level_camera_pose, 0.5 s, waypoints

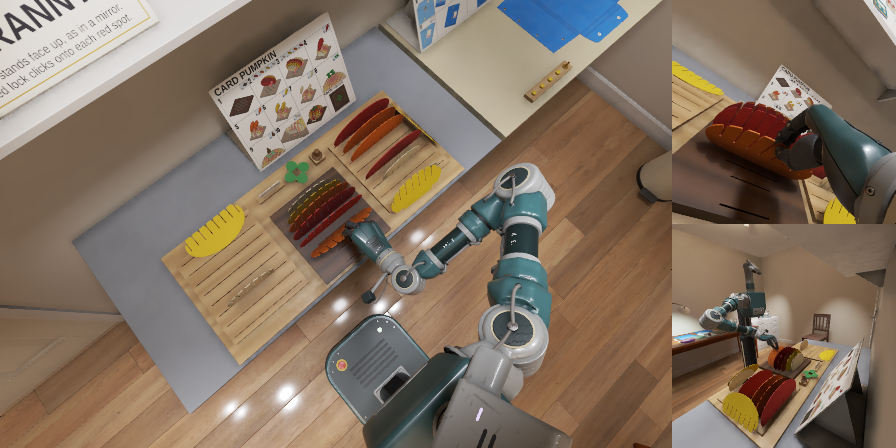R 47 957 251, -38 82 43, -50 -57 65, 0, tips 15 40 124, 24 51 125, 6 52 125, -10 43 56, -22 42 51. Base. Camera 1082, 1 96 28, 100 -1 0
R512739313462582543450443565000t500500500i500500500m500500500r500500500l500500500 B500500500

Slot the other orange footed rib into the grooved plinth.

R506739320479595523441468574000t501512496i498494498m499494497r500499500l501499501
